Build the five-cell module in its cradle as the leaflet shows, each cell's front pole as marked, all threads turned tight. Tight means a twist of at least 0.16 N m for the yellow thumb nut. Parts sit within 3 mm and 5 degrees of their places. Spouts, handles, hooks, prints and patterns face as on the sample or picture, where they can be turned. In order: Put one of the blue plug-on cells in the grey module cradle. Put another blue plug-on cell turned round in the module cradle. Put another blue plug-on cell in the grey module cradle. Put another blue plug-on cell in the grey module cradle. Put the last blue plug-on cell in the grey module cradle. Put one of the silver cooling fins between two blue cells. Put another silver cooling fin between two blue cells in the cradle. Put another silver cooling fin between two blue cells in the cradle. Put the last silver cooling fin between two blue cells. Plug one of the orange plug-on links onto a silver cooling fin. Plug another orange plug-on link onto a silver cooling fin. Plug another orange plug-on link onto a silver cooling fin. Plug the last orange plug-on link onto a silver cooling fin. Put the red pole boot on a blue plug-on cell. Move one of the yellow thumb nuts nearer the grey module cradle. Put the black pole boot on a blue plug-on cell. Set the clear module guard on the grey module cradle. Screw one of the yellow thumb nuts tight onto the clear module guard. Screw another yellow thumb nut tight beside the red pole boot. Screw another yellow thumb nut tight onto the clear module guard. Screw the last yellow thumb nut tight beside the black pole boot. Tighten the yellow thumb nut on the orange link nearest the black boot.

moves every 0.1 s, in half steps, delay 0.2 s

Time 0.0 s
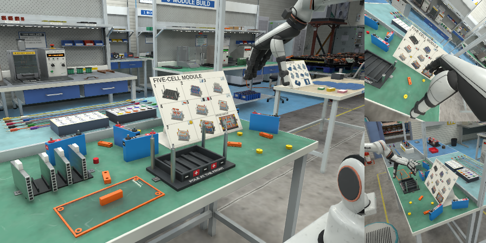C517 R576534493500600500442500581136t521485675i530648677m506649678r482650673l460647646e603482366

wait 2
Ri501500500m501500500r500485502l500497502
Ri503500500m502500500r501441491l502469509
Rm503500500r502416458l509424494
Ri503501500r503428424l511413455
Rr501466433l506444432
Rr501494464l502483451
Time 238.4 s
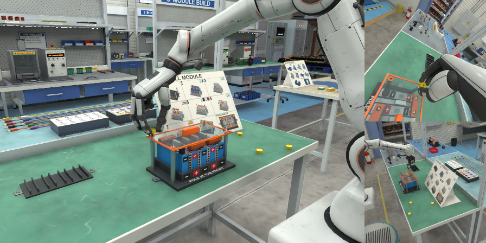C517 R477570458500600500409500459014t521546677i534580678m508582678r486561580l469559572e574475405

hold
hold
Rt501521493i498491497
hold
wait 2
R504498499
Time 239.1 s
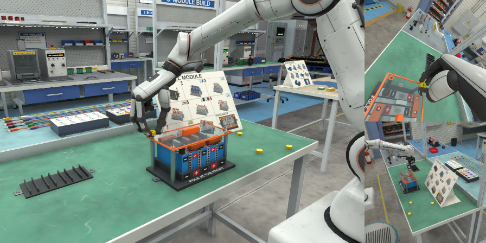C517 R477571458500600500409500459014t521546676i534581678m508583678r486561580l469559572e574476405

hold
R503498497
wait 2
R504500499500506498500t503530489i497486494m500483492
R504502499500516498500t504540483i496481492m499479489
R504502499500538500500t504540483m499478489
R504502499500558500500
R502502500502566500500
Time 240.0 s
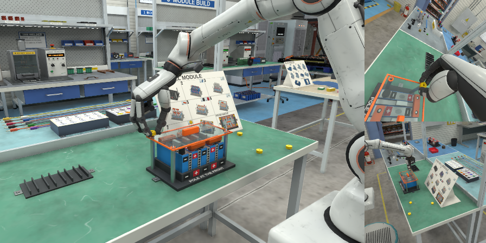C517 R477572458501600499407501465013t521547676i533580677m509583678r486561580l469559572e575475404

R502502500502562502500t506536486i497483494m499480491
R506498499503544503500t503517495i499493497m500491496
R510496500503520505500t501500500i500501500m499500500
R508496500503504505500t501499500i499502500m500500499
R502496502t501498500i499501500m500500499
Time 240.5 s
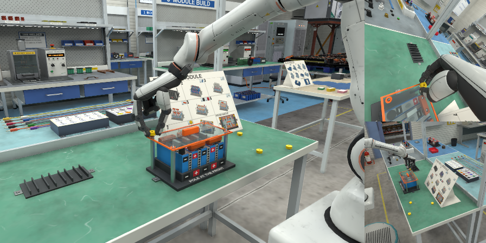C517 R477572457499600499401499517013t518547676i534580678m509584679r486561580l469559572e583469393

R490496492500496500500t500498500i499501499m500500499
R477496478500492500500t500496499i500503499m500502499
R467498479500490500500t502495500i500509500m500507500r500497504l501497504
R459498491500490502500t504499499r500495506l501497508
R461498509500488502500t503502500r500499507l500498505
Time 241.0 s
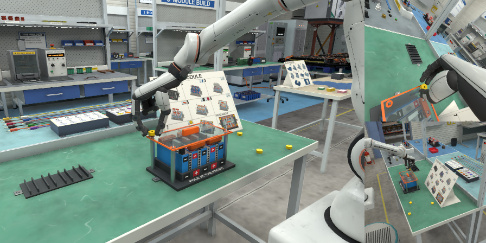C517 R475571455497600500401497515023t517540677i533583677m508586678r486561580l469559572e583469393

R471498527500488502500t501506499m500501500r500499504l500499503
R491498541500488502500t497507499r500500503l501500502
R514498544502488502500t492504499i501501500r500500503
R532498532502488502500t489498501r500500503l501500502
R544500513500488500500t491492502r500500503l500500502
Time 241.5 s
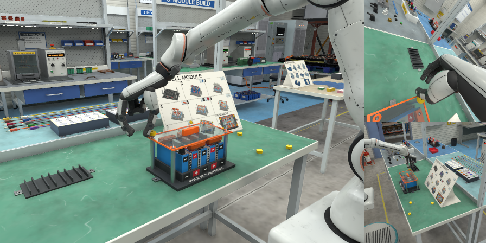C517 R466571457497600499400497504026t530544675i533591678m508592678r486557587l469556579e575473398

R543500491500490500500t495488503r500500503l500500503
R535500474500490500500t500488502r500500503
R519500463500488500500t503492502r500500503l501500502
R502500461500488500500t504496501
R483498467500490498500t504501500
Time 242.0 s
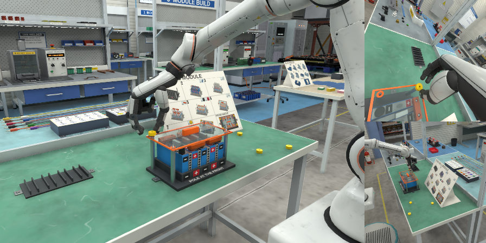C517 R476571459497600500400497493032t516538677i534592678m508592678r486557593l469556584e580471398

R471498478498490498500t503504499
R464498496498490500500t503506499
R468498515500490500500t501508499
R481498533500488502500t497508499
R497498544500488502500t493505499
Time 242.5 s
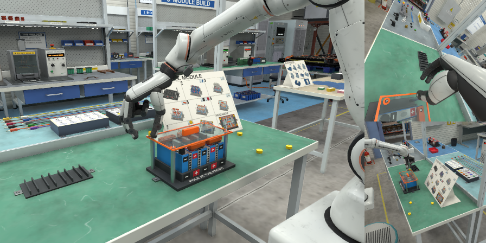C517 R470571452497600499401497484036t525535677i534592678m508592678r486557594l470556584e576473399

R519498541500488502500t491500500
R539500526500488500500t493494501
R544500507500490500500t495490502
R542500487500490500500t499488502
R532500470500490500500t503489502
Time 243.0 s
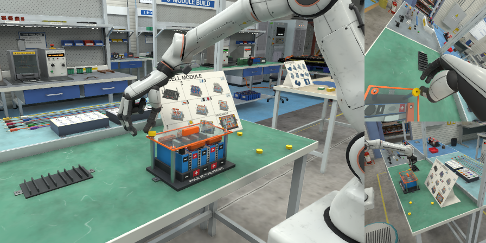C517 R470571460497600499404497473020t518550674i534592678m508592678r486557594l470556584e572476405

R518500459500490500500t506493502
R496498462500490498500t507497501
R479498470498488498500
R468500486498488500500t504502500
R466498501500490500500t502505499
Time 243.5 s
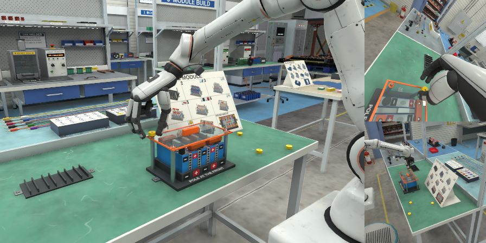C517 R475571453497600499407497464036t520535677i534592678m508592678r486557594l470556584e576474402

R472498521500490500500t499507499
R485498536500490502500t493507499
R505500544500488502500t489503499
R525498540500488502500t488496500
R540500524502488500500t490489502
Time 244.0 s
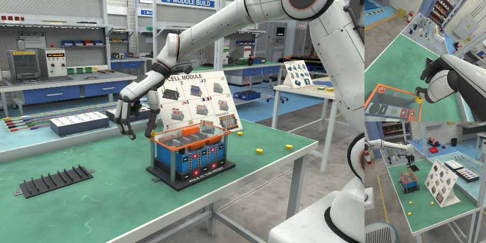C517 R467572453498600498411497455025t530545676i534592678m508592678r486557594l470556584e569478407

R548498504500490500500t494484504
R541500483500490500500t500486503
R528502467500490500500t504491502
R508500463500490498500t505496501
R492498465500488498500t505500500
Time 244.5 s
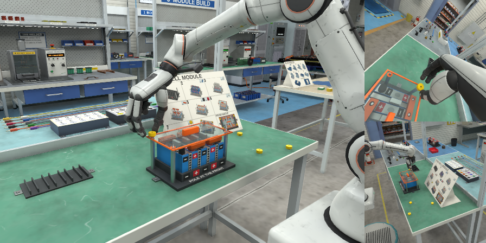C517 R475571457497600498416496446032t514538677i534592678m508592678r486557594l470556584e571478409

R493498469t505503500
R504498472t503506499
R520496498t502506499
R531498530t500505499m500499500
R521500549500500498500t500506500i500496501m500495500
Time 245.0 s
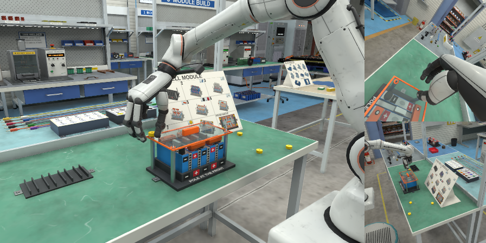C517 R476572448498600498420497440035t521535677i534592678m508592678r486557594l470556584e572477405

R498502548503500495500t499505500
R488504529t499505500i500495500m501495500
R494502510503500497500t500505500i500493500m501495500
R502498502t500505500i500493500m500495500
Rt500505500i500494500m500499500
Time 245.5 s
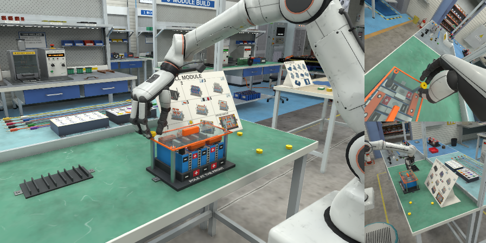C517 R478572458500600499420500440022t522544677i534587678m509587678r486557594l470556584e569480410

Rt500503499i499497499m500498499
Rt501518494i498490496m499490495r500500497l500500498
Rt503531489i497484494m499484493r500500496l500500496
R502498500t502529489r500500496l501501496
Rr500500496l501501496
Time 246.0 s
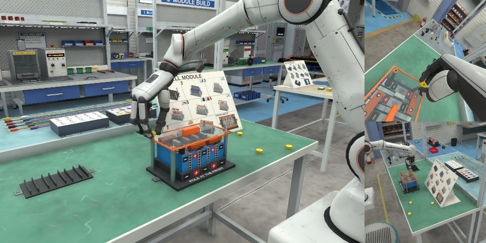C517 R478572458501600500420500440015t522547676i534582678m509585678r486557593l470556583e569480410

Rr500500496l501501497
Rt502528490r500500496l501501497
R502496500500522500500r499501496l500501497
R502496500500552500500
R502498500500568500500t503531488i496485494m499483492r499501496l500501497
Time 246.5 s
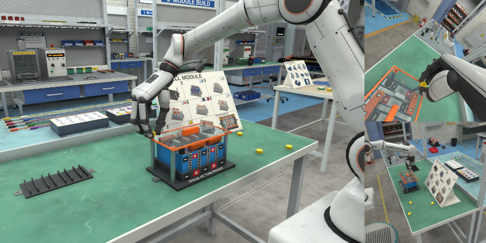C517 R478572458501600500419500442013t522548676i535581678m509584678r486557586l470557577e569480410

R502496500502572502500t504535486i495483493m498481491r500501496l500501497
R504496499502568502500t505539483i495481492m498479490l500501497
R504496499502562502500t505540483r500502498
R502498502502556500500t506539483r500502498
R502496502504550499500
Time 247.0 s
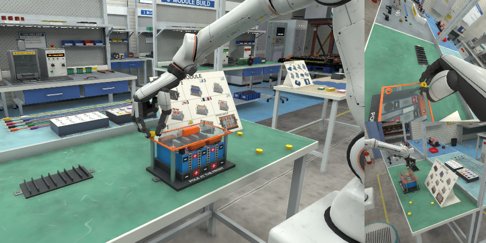C517 R478573458501600498400501501012t520549676i534581678m508584678r486559581l469559573e579471398

R502496502504542499500
R502496502502540500500
R502496502502530500500
hold
hold
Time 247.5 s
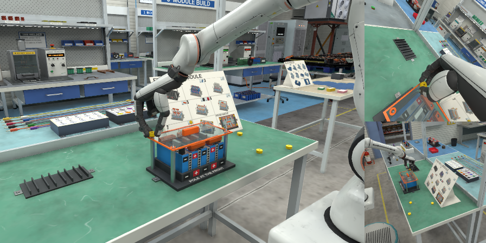C517 R478573458500600499410501543011t520549676i534580678m508583678r486560580l469559572e584468390

R502496502500502500500
R504496501500516500500
R504496501500530500500
R502496502500534500500
R504496501500536498500
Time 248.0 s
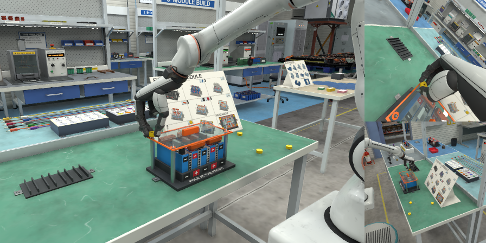C517 R478573457500600499415500553011t520549676i534581678m508583678r486560580l469559572e585468388

R504496501502538498500t507539483i495480491r499501499
R504498501502542500500
R504496501500542500500
R504498501500550498500
R504496501502562498500
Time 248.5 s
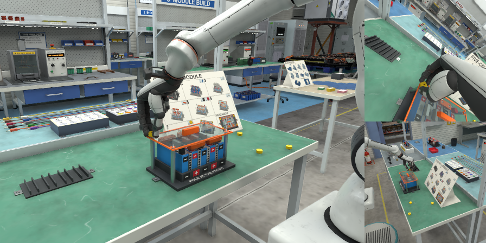C517 R477573457499600499439500579011t520549676i534581678m508583678r485561579l469559572e584468386

R504496501502554498500
R505496503502526498500
hold
hold
R504496501500530500500
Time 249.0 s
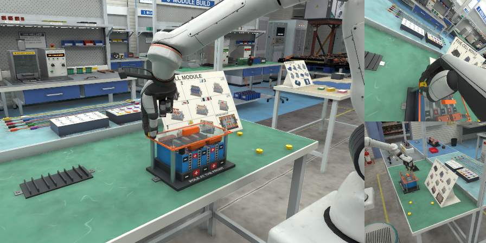C517 R477573458500600500474500597011t521549676i534581678m508583677r485561579l469559572e578469386

R504496501500562500500
R504496501500574498500
R504496501500574498500
R506496501500574498500
R506496501500566498500
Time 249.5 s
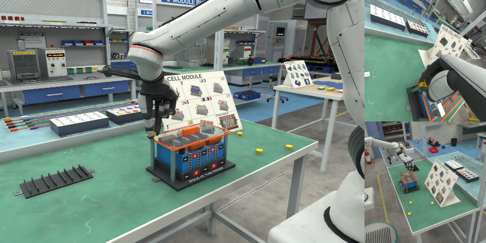C517 R477573458500600500518500598011t521549676i534581678m508582677r485561579l469559572e570472388

R506496501498540498500
R506496501498514498500
hold
hold
R506496501498530500500
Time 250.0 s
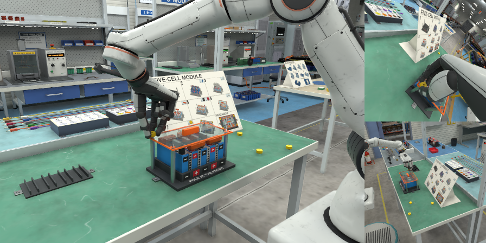C517 R477573458500600500555500584011t522549676i534581678m508582677r485561579l469559572e557480392

R506496501500560500500
R506496501500570498500i495478491m500483491
R506496501498572498500
R506496501498572500500
R506496501498568500500
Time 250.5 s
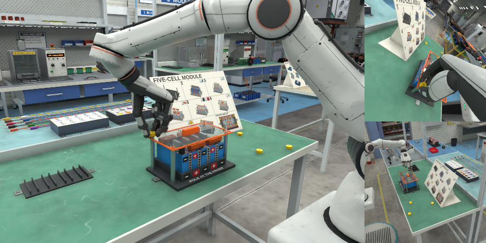C517 R477573458500600501585499553011t522548676i534581678m508582677r485561579l469559572e548488396

R506496499498542500500
hold
hold
hold
R506494499t502521493i498489496m500491496
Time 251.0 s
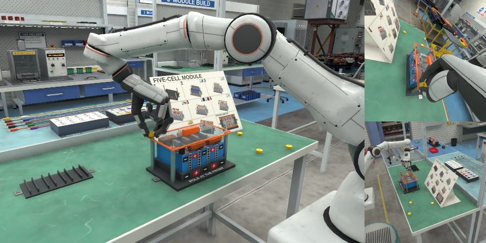C517 R477573458500600501599499516011t521548676i534580678m508582677r485561579l469559572e539500404

R506494499498500500500t499500500i500499500m500499500
R506492499t500499500i500501500m500501500
R504492499498498500500t500499500i499502500m500502500
Rt500500499i499503499m500502499
R504496499498494500500t500499499m500503499
R504498499498470500500t501494500i500511500m500509500r500498505l501498503
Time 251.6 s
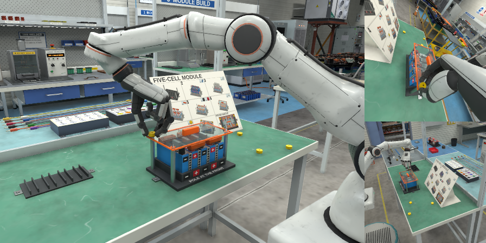C517 R478572458500600501599499516017t521545677i534583678m508584678r485561579l469559572e539500404

R503498497500444500500t501492500l501496505
R503496497500430500500t501494501m501506501r500498510l501497508
R502496500500424500500t500499500i500502500r500499507l500499504
R502496498500424502500t500502500r500500505l501500502
R502498498500422502500r500500503l501500502
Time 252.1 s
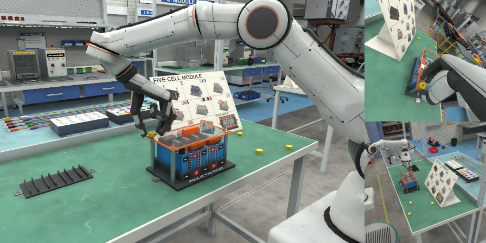C517 R478572458501600500587499549034t522537676i534593678m508593678r486558585l469556578e545491398

R503496497500422502500r500500503l501499504
R503498497500424502500l500500502
R503496497500424502500r500499502l500500503
R503496497500424502500
R504496499500422502500r500499501l501500502
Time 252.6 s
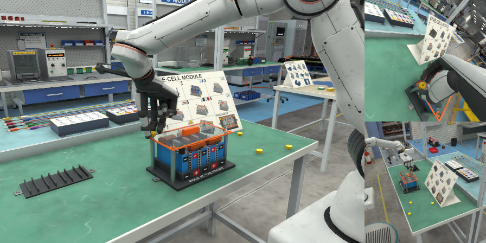C517 R478572458501600499532500595033t522539676i534594678m509593678r486558592l469555583e563476390

R504498499501424504500
R504498499501430504500
R504498499500436502500
R502498500498442502500
R502496502498452502500
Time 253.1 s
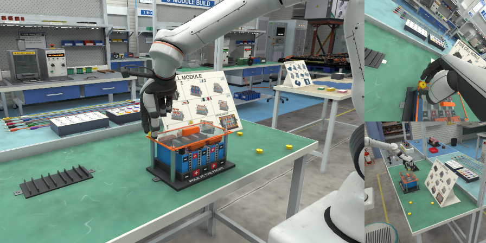C517 R478572458502600500457501590033t522539676i534594678m509593678r486557594l470555585e582468386

R504496501499460504500
R504496501499462504500
R504498501500462502500
R502498502500462502500
R502498502498464502500
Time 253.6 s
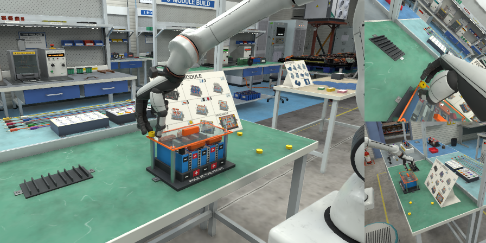C517 R478572458501600500425501567033t522539676i534594678m509593678r486557594l470555585e585467387

R502498502498464502500
R502498500498462500500
R502498500498458500500
R502498502498456502500
R502498502498452502500
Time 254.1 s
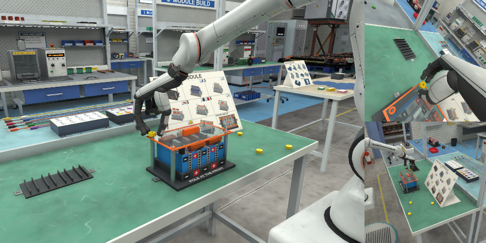C517 R478572458501600500407501536033t522539676i534594678m509593678r486557594l470555585e584468390

R502498500498444500500
R502500500498436500500m500499500
R502502502498452500500t500504500i500496500m500495500
R502504502
Rt500504500i500496500m500495500
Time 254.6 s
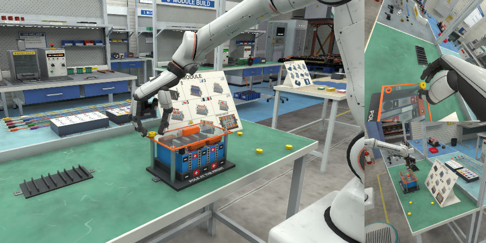C517 R478571458501600501401501486033t522539676i534594678m509593678r486557594l470555585e579472399

R504500499498500500500t500504500i500495500m500495500
Rm500495500
Rt499504500i500495500m500494500
Rt499504500i500495500m500500499
Rt499499500i500495500m500501499
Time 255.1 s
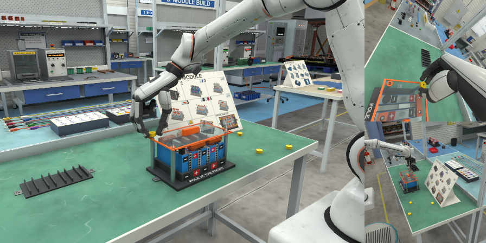C517 R478572458501600500403501477020t522545676i534587678m509586678r486557594l470555585e577473401

Rt500499500i500498500
Rt501512497i499495498m499491498r500500499l500500499
Rt502526492i498489496m499485495r500500496l501500496
Rt502526491i498488495
Rt503529490i497487495m499485494r500500496l501501496
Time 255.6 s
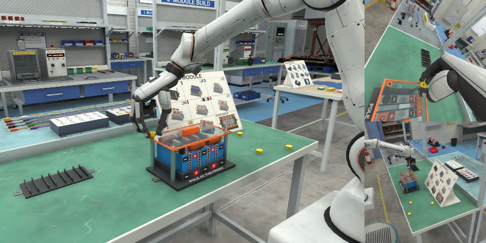C517 R477572458501600500403501477017t521546677i534583678m509586678r486557594l470555585e577473401

R502498500500522500500r500500496l501501496
R502498500500552500500m500486493r500500496
R502498500502562502500t503531488i497486495m500485493r500501496l501501497
R504498499502556502500t503535485i497483493m500483491r500501496l500501497
R504498499502550500500t504539483i497482492m499481490r500501496l500501497
